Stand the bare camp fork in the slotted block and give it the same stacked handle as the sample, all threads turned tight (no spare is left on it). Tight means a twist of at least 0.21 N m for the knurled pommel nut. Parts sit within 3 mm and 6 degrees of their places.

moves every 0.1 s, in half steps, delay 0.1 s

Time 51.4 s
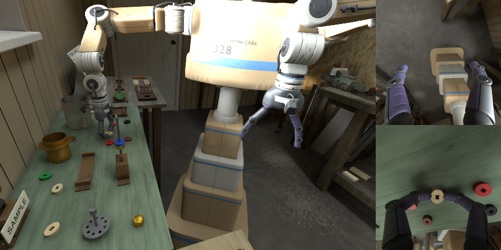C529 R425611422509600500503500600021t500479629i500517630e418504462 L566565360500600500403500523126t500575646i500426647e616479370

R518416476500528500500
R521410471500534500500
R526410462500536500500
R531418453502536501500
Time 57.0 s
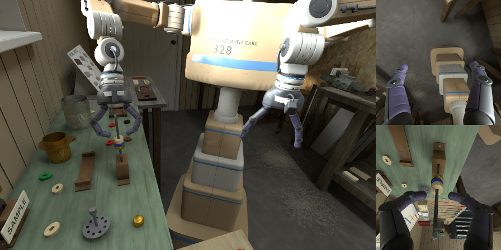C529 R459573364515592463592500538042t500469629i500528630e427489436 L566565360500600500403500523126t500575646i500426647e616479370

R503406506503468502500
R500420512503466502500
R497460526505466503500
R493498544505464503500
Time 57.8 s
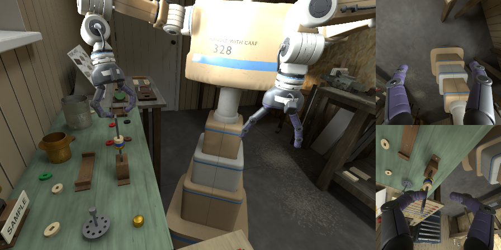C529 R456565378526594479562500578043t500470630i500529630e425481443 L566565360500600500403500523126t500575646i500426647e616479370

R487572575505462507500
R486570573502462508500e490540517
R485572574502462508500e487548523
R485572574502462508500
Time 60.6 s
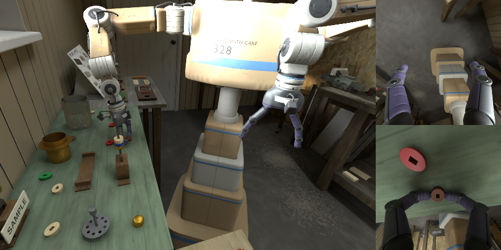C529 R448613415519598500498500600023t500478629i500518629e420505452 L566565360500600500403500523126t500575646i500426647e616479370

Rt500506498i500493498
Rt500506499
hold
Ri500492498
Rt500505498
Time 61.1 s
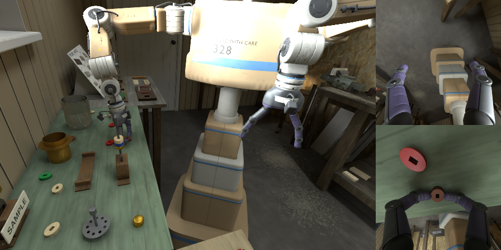C529 R448613415519598500498500600021t500479629i500517630e420505452 L566565360500600500403500523126t500575646i500426647e616479370

hold
R502496501
R504482498500506500500
R505462491500514500500
R506438485500524500500
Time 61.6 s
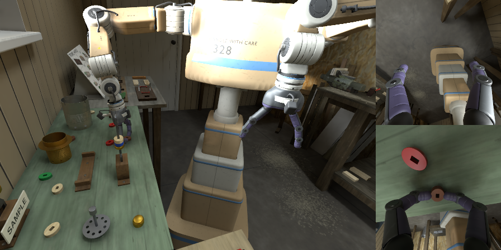C529 R448611415519598500501500600021t500479629i500517630e420505452 L566565360500600500403500523126t500575646i500426647e616479370

R507422479500530500500
R507414476502534501500
R509410473502536501500
R511414469502536501500
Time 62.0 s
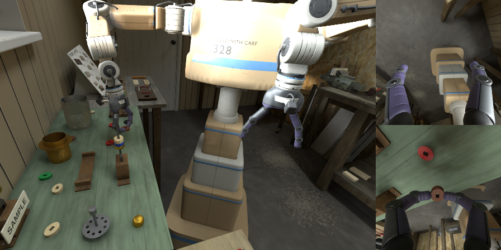C529 R449594410518598495524500597021t500479629i500517630e419499456 L566565360500600500403500523126t500575646i500426647e616479370

R511420465500536500500
R512426459501536498500
R514430455503536499500t500505498i500491495e507468467
R516436447502538501500e514464455
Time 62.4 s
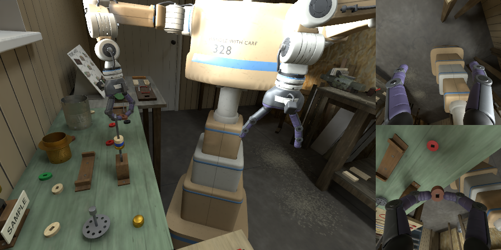C529 R451578402517598490549500587021t500479629i500517630e419494456 L566565360500600500403500522126t500575646i500426647e616479370

R517442443500536500500
R518448437500536500500
R516452436500536500500
R517452434500536500500e530466443
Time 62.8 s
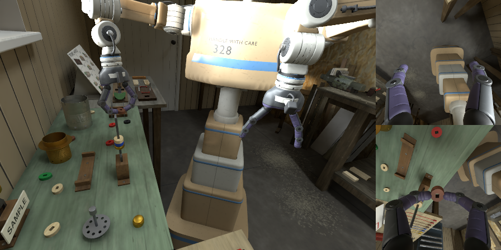C529 R454567389514598487570500571021t500479629i500517630e422487447 L566565360500600500403500523126t500575646i500426647e616479370

R519450435500536500500e538456441
R519452435499536502500e540456447
R517452434499536502500e545460445
R517460438499534502500
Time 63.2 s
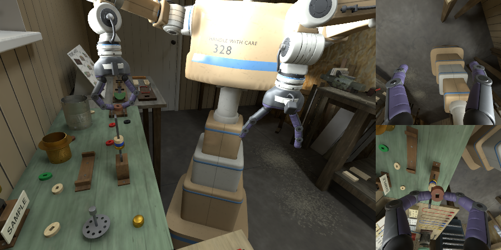C529 R457557374509598484587500550021t500479629i500517630e429479435 L566565360500600500403500523126t500575646i500426647e616479370

R515472446499532502500
R510492467498520499500
R505506487498508499500
R503508499
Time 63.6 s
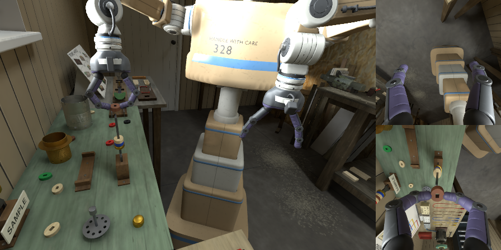C529 R459554364507598482594500533021t500479629i500517630e437475427 L566565360500600500403500523126t500575646i500426647e616479370

hold
R502498504499500502500
hold
hold
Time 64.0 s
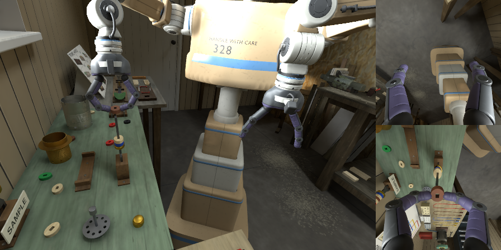C529 R459555364506598482595500533021t500479629i500517630e437476427 L566565360500600500403500523126t500575646i500426647e616479370

hold
hold
R503496502
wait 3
R501502505
R498510508500498500500
R499514506
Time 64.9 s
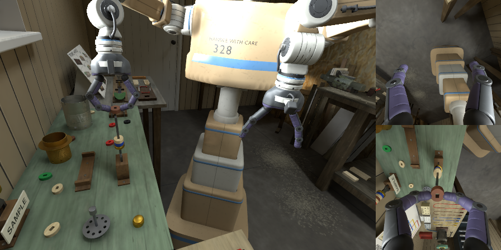C529 R459555364506598482595500533021t500479629i500517630e436476427 L566565360500600500403500523126t500575646i500426647e616479370

R502514504
hold
R503500502
hold
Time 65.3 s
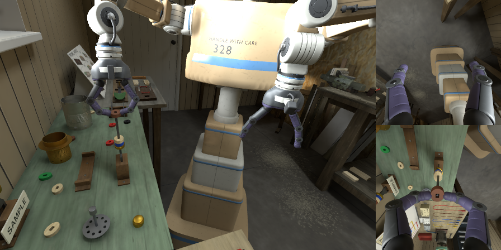C529 R459558365506598482594500533021t500479629i500517630e436478427 L566565360500600500403500523126t500575646i500426647e616479370

hold
R503506502
R504518500
R504534500
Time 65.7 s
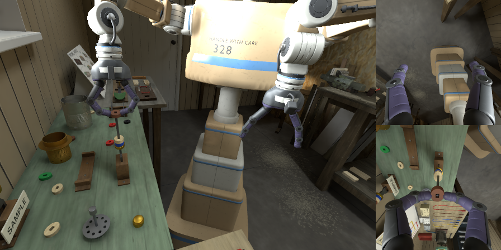C529 R459559365506598482594500534021t500479629i500517630e436478427 L566565360500600500403500523126t500575646i500426647e616479370

R503548502
R503556502
R503558502500502500500
R504546500
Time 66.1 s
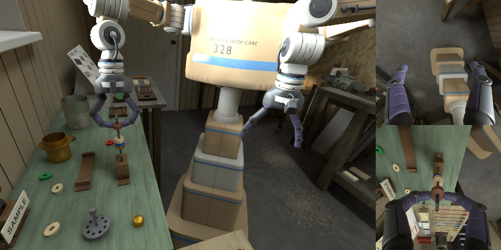C529 R459569364506598482594500533021t500479629i500517630e436484425 L566565360500600500403500523126t500575646i500426647e616479370

R503528502
R502510504
R503500502
hold
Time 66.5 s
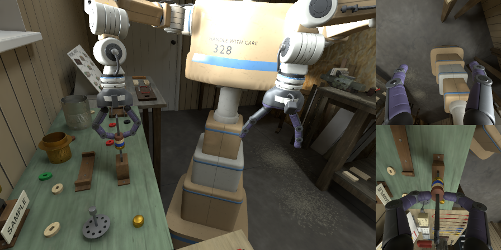C529 R459576364506598482594500533021t500479629i500517630e436488424 L566565360500600500403500523126t500575646i500426647e616479370

hold
Rt500503499i500493497
R501498503502500501500t500501500i500498499
Rt500499500i500501500
R503494502502500501500t500497500i500503500
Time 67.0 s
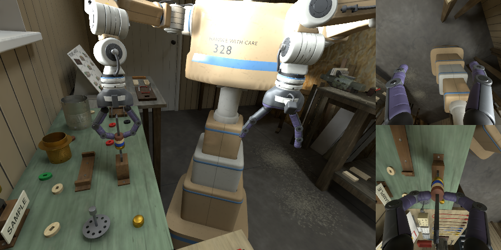C529 R459576364506598483594500533022t500479630i500517630e436488423 L566565360500600500403500523126t500575646i500426647e616479370

R503480502t500495500i500505500
R503462502498500499500t500489501i500513500
R502438504t500493501i500511500e499464509
R503418502
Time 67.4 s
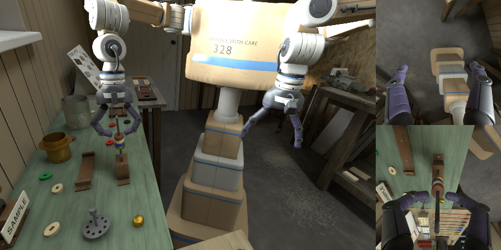C529 R459573364506598483595500533034t500472630i500523630e436486424 L566565360500600500403500523126t500575646i500426647e616479370

R503408502
R503410502t500501499
R503430502e514458503
R502450501t500501500i500500501e515462502
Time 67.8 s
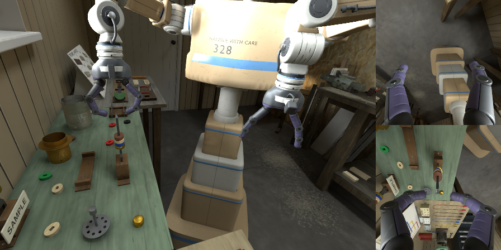C529 R459555364506598482594500533045t500469630i500530630e436476426 L566565360500600500403500523126t500575646i500426647e616479370

R502472501e513476498
hold
hold
hold
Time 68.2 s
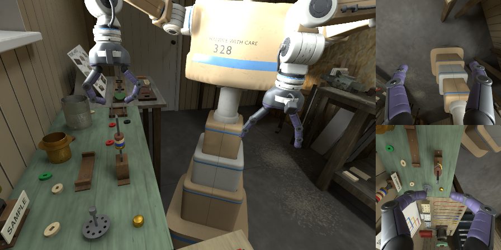C529 R459549364506598482595500533044t500470630i500530631e438471427 L566565360500600500403500523126t500575646i500426647e616479370

hold
B500500499
B501500492
B504500479
B506500464
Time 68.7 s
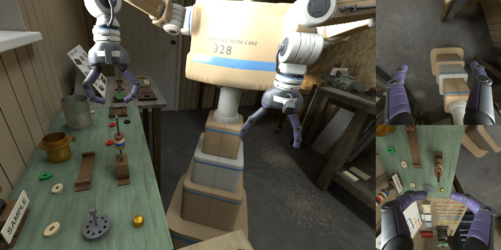C529 R458549366506598482595500531044t500470630i500530631e438471428 L564565359500600500403500524126t500575646i500426647e615479370

B508500451
B510500440
B512500432
B513500427
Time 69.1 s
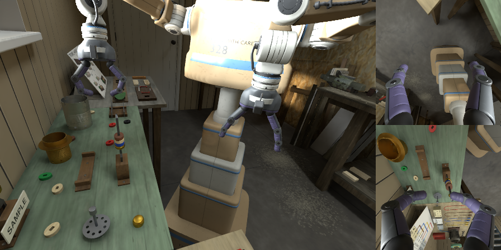C529 R443549379503598482599500516044t500470630i500530631e434471442 L547565356500600500408500539126t500575646i500426647e601479360

R503496502 B513500426
B512500430
B511499435
B509499444
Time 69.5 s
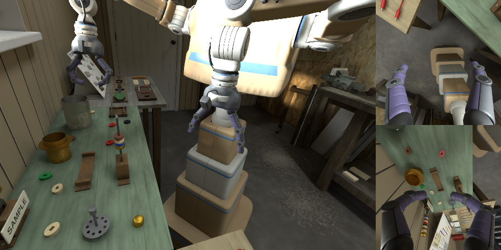C529 R427549400499598481600500495044t500470630i500530631e431471464 L524565356500600500418500557126t500575646i500426647e577479348

B507500455
B505500469
B503500485
hold
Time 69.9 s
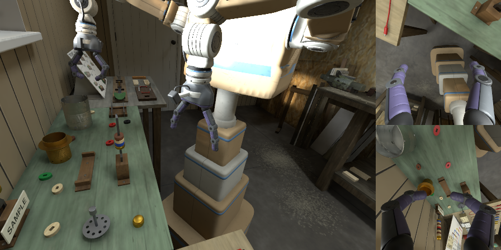C529 R420549413497598481599500483044t500470630i500530631e431471478 L511565358500600500425500567126t500575646i500426647e561479344

hold
hold
hold
R494504515500504500500i500499500
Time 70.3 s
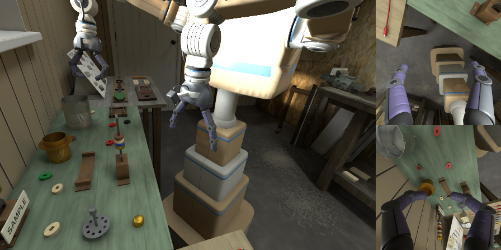C529 R420549413497598482599500483044t500470630i500530631e431471479 L511565358500600500425500567126t500575646i500426647e560479343

R484512532497510501500
R471522555497518501500
R462530570496522502500
R454538580495524501500
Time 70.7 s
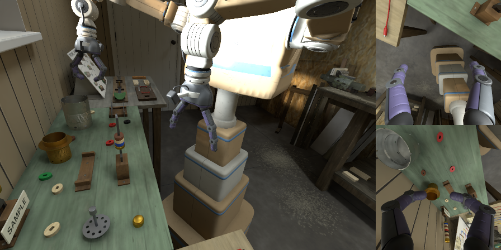C529 R414553421495598481597500474043t500470630i500530631e429474485 L511565358500600500425500567126t500575646i500426647e560479344

R452542583495526501500
R451542585496528502500
R451540585495528504500
R451540585495528504500e507526564
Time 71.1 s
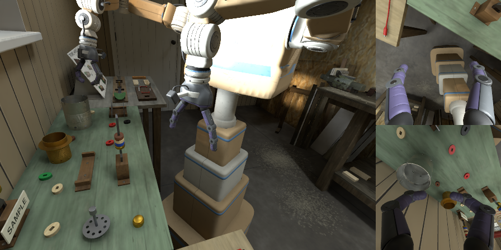C529 R405561437491597478591499458043t500470630i500530631e427481502 L511565358500600500425500567126t500575646i500426647e560479343

R453542582495526504500e509526556
R454550580497528505500
R459560576497528505500
R463572564495528504500
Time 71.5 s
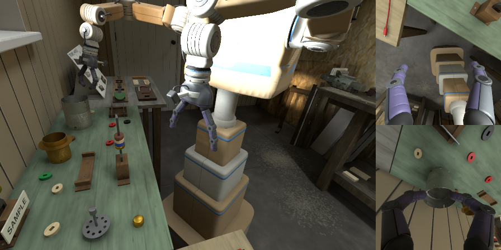C529 R393573456483596478579500439043t500470630i500530631e429488516 L511565358500600500425500567126t500575646i500426647e560479343

R469582554495528504500
R477592544497528505500
R483594534497526505500e498544492 Le496502502
R488590525497524505500e498544487
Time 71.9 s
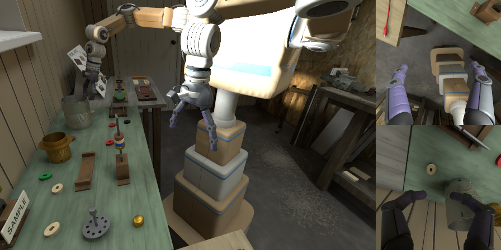C529 R386592467477595480565500424043t500470630i500530631e430496520 L511565358500600500425500567126t500575646i500426647e560479343

R490582522497520505500
R495560513497514505500
R499540509498510503500
R503516502
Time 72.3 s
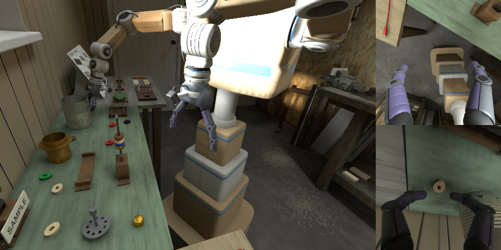C529 R383608472472594482555500416043t500470630i500530631e430504517 L511565358500600500425500567126t500575646i500426647e560479343

R503502499
hold
hold
R505504499t500507500i500494500
R506512497t500513500i500488500
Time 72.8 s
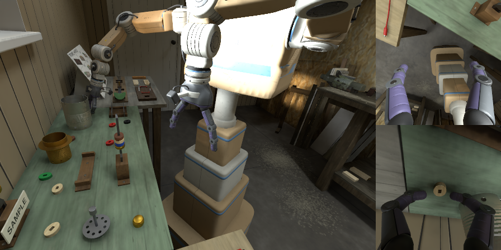C529 R383610472471594482554500416043t500470630i500530631e429505516 L511565358500600500425500567126t500575646i500426647e560479343

R504514498t500512500i500488500
R503508499t500508500i500488500
Rt500498500i500499500
R503502502t500496498i500497498
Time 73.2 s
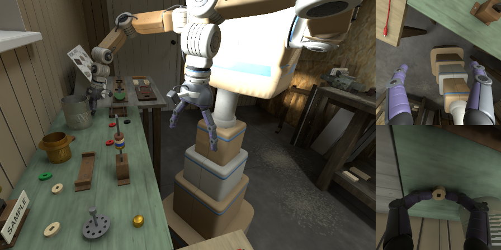C529 R383612471471594482554500416022t500481630i500520631e429507515 L511565358500600500425500567126t500575646i500426647e560479343

Rt500499497i500494496
Rt500502498i500492497
Ri500494498
R503498502t500505499i500492498
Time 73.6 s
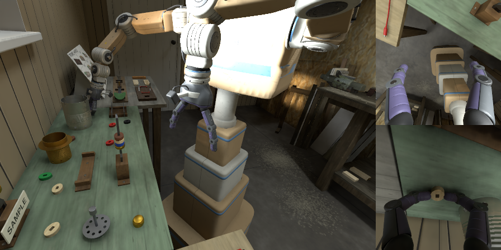C529 R383613471471594482554500416022t500479628i500517629e429507514 L511565358500600500425500567126t500575646i500426647e560479343

hold
Rt500505499
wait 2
R506482497500496500500
R511460493500492500500
R513430485499486502500i500493498
